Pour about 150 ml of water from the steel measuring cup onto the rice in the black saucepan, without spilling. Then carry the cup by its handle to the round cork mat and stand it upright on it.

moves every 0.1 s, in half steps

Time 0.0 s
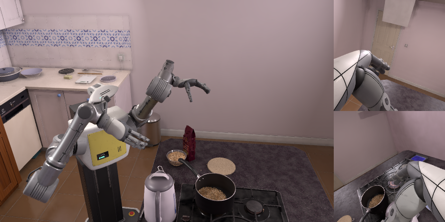C527 R466660504561562549558507419104t509490633i525612635m507613635r489613631e375685454 L543666618553558438416525452104t509510633i525388635m507387635r489387631e486631559

R499498502 L499498502
R499496502 L499496502
R499488502e500494500 L499490502e501496494
R499478502e500482500 L499480502e501484494
R497468503e500472498 L497468503e501472496
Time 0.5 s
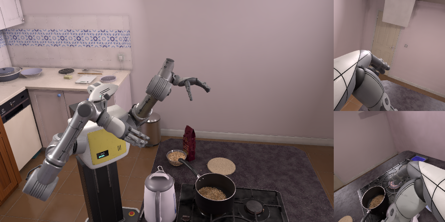C527 R466657504561562549558507419104t509490633i525612635m507613635r489613631e375683454 L544663618553558438416525452104t509510633i525388635m507387635r489387631e486629559

R497462503e500466500 L497460503e501466494
R499452502e502458500 L499452502e499462494
R499444502e502452501 L499446502e496460493
R499446502e502454501 L499448502e496460493
R499454502e500460500 L499454502e499462494
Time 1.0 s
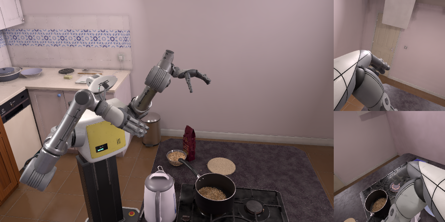C527 R466644504561562549558507419104t509490633i525612635m507613635r489613631e376671454 L543650618553558438416525452104t509510633i525388635m507387635r489387631e486617559

R499458502e500462500 L498456500e501464494
R499456502e500462500 L498456500e501462494
R499456502e500460500 L499456502e501460496
R499454502e500460500 L499456502e501460496
R497454503e500460500 L497454503e499462494
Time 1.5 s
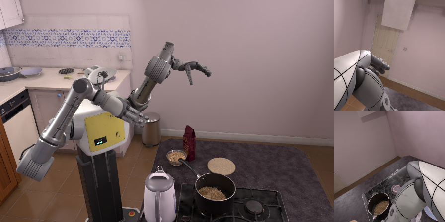C527 R466633504561562549558507419104t509490633i525612635m507613635r489613631e376659454 L544638618553558438416525452104t509510633i525388635m507387635r489387631e486606559

R499456502e500462500 L497456503e499462494
R498460500e500464498 L499460502e501464496
R499458502e500462500 L499458502e501464496
R499458502e500462500 L499458502e501464494
R499458502e502462500 L499458502e501464494
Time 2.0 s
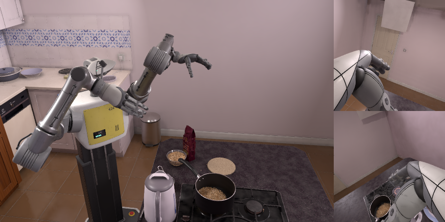C527 R466622504561562549558507419104t509490633i525612635m507613635r489613631e376648454 L543627618553558438416525452104t509510633i525388635m507387635r489387631e486595559

R497456503e502462500 L499458502e501464494
R497456503e500462500 L499458502e501464494
R499458502e500464500 L497458503e501464496
R499458502e500462500 L497458503e501464494
R499458502e500462500 L499458502e501464494
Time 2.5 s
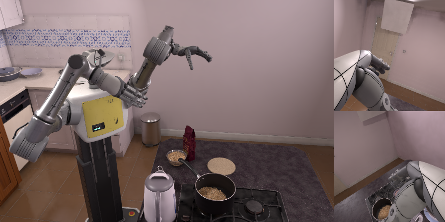C527 R466611504561562549558507419104t509490633i525612635m507613635r489613631e376637454 L543616618553558438416525452104t509510633i525388635m507387635r489387631e486584559

R499456502e500462500 L499456502e501464494
R499458502e502462500 L499458502e501462494
R497462503e500464498 L499462502e503462495
R497468503e497470497 L499468502e505462497
R499476502e500480498 L497476503e503476495
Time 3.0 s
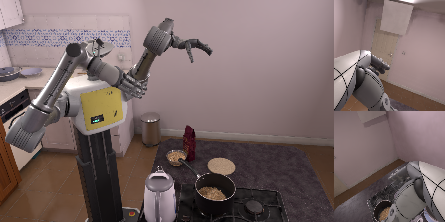C527 R466601504561562549558507419104t509490633i525612635m507613635r489613631e375626454 L544606618553558438416525452104t509510633i525388635m507387635r489387631e486572559

R499486502 L497488503e501492494
hold
hold
hold
hold
L503490503504494499500t500498501i500502501m500502500r500502500
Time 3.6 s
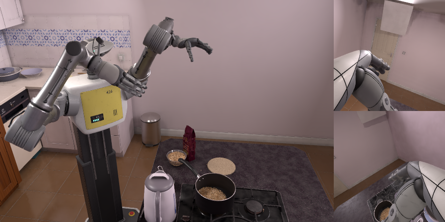C527 R466600504561562549558507419104t509490633i525612635m507613635r489613631e375625454 L544606618553558438416525452104t509510633i525388635m507388635r489387631e486571559

L508480500508488500500t501495501i500506501m500506500r500506500
L517468494516480500500t501492500i500509500m500509500r500509500
L526458488524472498500t502490500i500508499m500510500r500510500
L542450476531460493500t502490500m500510500r500510500
L553448463533454484500t502490500i500505499m500511500r500510500
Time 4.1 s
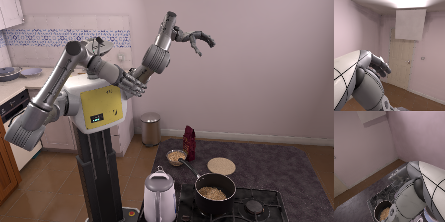C527 R466600504561562549558507419104t509490633i525612635m507613635r489613631e375625454 L552596616567566466431539438080t511497634i525400635m506401635r489401631e485588543

L556452441530456470500t502490500i500507500m500511500r500511500
L550456424529464456500t502489500i500510500m500511500r500511500
L537460415526476446500t502489500i500511500m500511500r500511500e508726449
L527464413523486441500t502490500i500511500m500511500r500511500e541736490
L525470416523498439500t501491500i500511500m500511500r500511500e559730525
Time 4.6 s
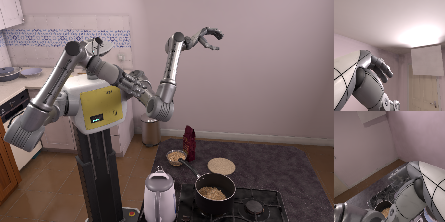C527 R466600503561562549558507419104t509490633i525612635m507613635r489613631e375625454 L563583596594535499472574439047t513480634i525415635m506419635r489418631e489640527

L524476420524506439500t501491500i500511500m500511500r500511500e570712559
L516480420527512440500t501491500i500511500m500505500r500505500e574698587
L507482416529516442500t501493500i500504500m500505500r500505500e578680613
R499498504 L496484413532522445500t500498500i500504500e581652633
L486486409537526448500i500501500m500501500e573618635
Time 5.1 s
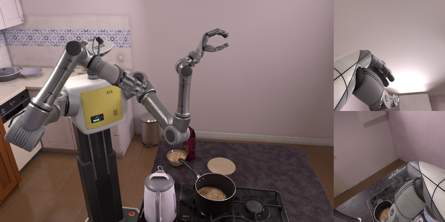C527 R466600504561562549558507419104t509490633i525612635m507613635r489613631e375625454 L565577572598487489508592462027t515471634i525426635m506429635r489428631e508687550

L478484409540530453500t500495499i500505499m500502499e566578624
L471480412544532461500t500500501i500501500m500501500e572542621
L464476416547532466500t500499500m500501500e586506628
L458474418551532471500t500493498i500504499m500503499e598474637
L454472418555532479500t500499500i500499500m500501500
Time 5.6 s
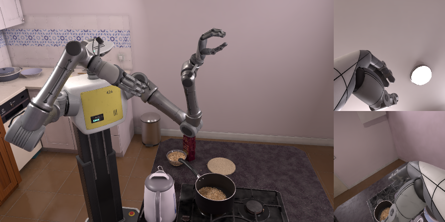C527 R466600504561562549558507419104t509490633i525612635m507613635r489613631e375625454 L557570547584470454532595496019t516466633i525431635m506431635r489428631e529695582

L449474422558530484500i500500501m500499500
L442488429560526484500t499504501i500499501
L437508435561522481500
L436538445561522479500e543396648
L437564451559526480500e523400649
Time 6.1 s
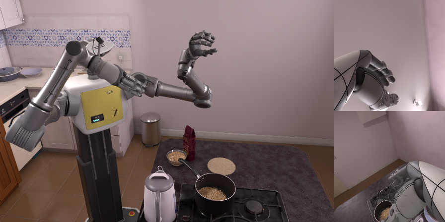C527 R466600504561562549558507419104t509490633i525612635m507613635r489613631e375625454 L542575528568490428550579536024t515469634i525430636m506429635r489428631e548669616

L437582461557528482500e507408634
L434590466558530484500
L430594465561528488500
L429590468561526490500
L427590470564524493500
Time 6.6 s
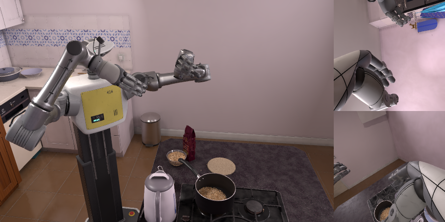C527 R467600504561562549558507419104t509490633i525612635m507613635r489613631e375625454 L524601517550524417568547556024t515470634i525430635m506429635r489428631e547641644

L430590473565520495500e488392501
L431590479563516497500e500432459
L428596482565516497500e510454430
L431598494567514496500e511464417
L432598506567512496500
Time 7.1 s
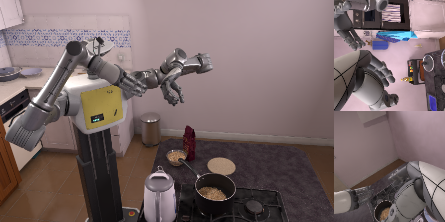C527 R467600504561562549558507419104t509490633i525612635m507613635r489613631e376625454 L507628514542566438577509563024t515470634i525430635m506429635r489428631e547623634

L434600516567508496500
L437604519565506497500
L440608523563502497500
L444610524561500496500
L449610527557498497500
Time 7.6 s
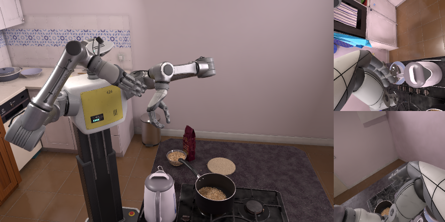C527 R466600504561562549558507419104t509490633i525612635m507613635r489613631e375625454 L492658521544588482579472554024t515470634i525430635m506429635r489428631e548621608

L452612530553496498500
L453614536549494499500e488528416
L456614541547494497500
L457614545544494494500
L455614546541494490500
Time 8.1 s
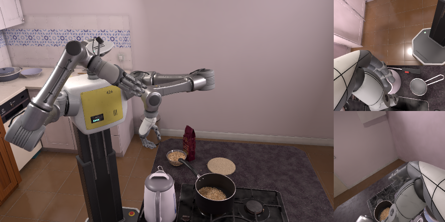C527 R466600504561562549558507419104t509490633i525612635m507613635r489613631e375625454 L481689533548585523574447541024t515470634i525430635m506429635r489428631e544629586

L454614548536494485500
L456614549530496480500
L465616550524498480500
L477620551518500481500e474568453
L493618555512504481500e479570470
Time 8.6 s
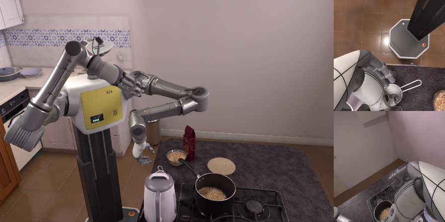C527 R466600503561562549558507419104t509490633i525612635m507613635r489613631e375625454 L473720546561566544562426527024t515470634i525430635m506429635r489428631e536647567

L503612557508506482500e482578486
L507598554504508483500
L509578547502510483500
L507556537503508487500
L504534526502506491500
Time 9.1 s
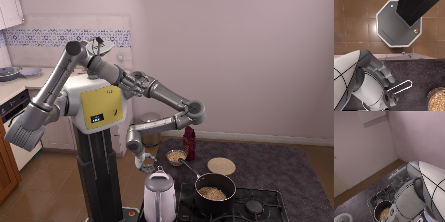C527 R466600504561562549558507419104t509490633i525612635m507613635r489613631e375625454 L476742558573554543551416519024t515470634i525430635m506429635r489428631e532665564

L501516512
L499504504500500498500
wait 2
L499498502
hold
L499498504
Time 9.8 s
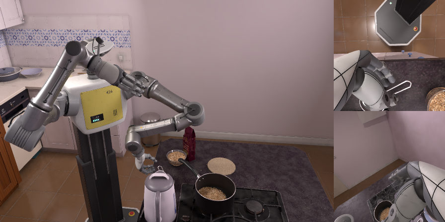C527 R466600504561562549558507419104t509490633i525612635m507613635r489613631e375625454 L476743558574553542550415519024t515470634i525430635m506429635r489428631e531667564

hold
L499498504
hold
hold
hold
L498510500
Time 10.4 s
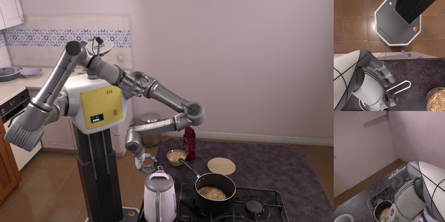C527 R466600504561562549558507419104t509490633i525612635m507613635r489613631e375625454 L476743559574553542550415519024t515470634i525430635m506429635r489428631e531667564

L500524500500502498500
L502538500501502498500
L504546499501502498500
L506550501501502496500
L509546502501502496500
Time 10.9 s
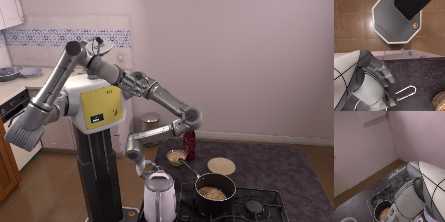C527 R466600503561562549558507419104t509490633i525612635m507613635r489613631e375625454 L477754558576550542547414517024t515470634i525430635m506429635r489428631e529674564

L516536506501502496500
L525524509503502493500
L529514511504502491500
L528508512505500488500
L523506511508502482500
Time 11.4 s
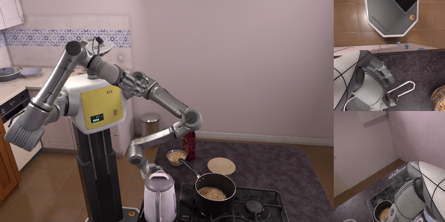C527 R466600504561562549558507419104t509490633i525612635m507613635r489613631e375625454 L484759560580541543540409513024t515470634i525430635m506429635r489428631e528676565

L516506508509502479500
L507502504507502486500
hold
hold
Lt500498500i500502500m500501500r500501500
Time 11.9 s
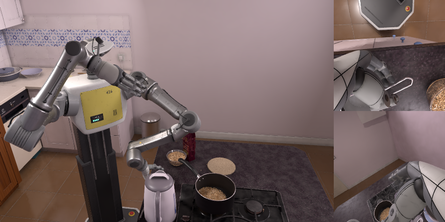C527 R466600504561562549558507419104t509490633i525612635m507613635r489613631e375625454 L486759561584533544533406508024t515470634i525430635m506429635r489430631e526678562

Lt501495500i500505500m500504500r500505500
Li500505500
Lt501496500i500505500m500504500r500505500
Lt501496500i500505500m500504500r500505500
Li500506500m500504500r500505500
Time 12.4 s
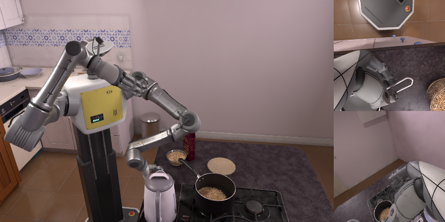C527 R466600503561562549558507419104t509490633i525612635m507613635r489613631e375625454 L486759561584533544533406508011t516463634i525437636m506435635r489437631e526678562

Lt501497500i500506500m500505500r500505500
Lt501496500i500506499m500505500r500505500
Li500505499m500505500r500505500
Lt501496500i500504500m500505500r500501500
L499500502500500498500t501496500i500499500m500505500
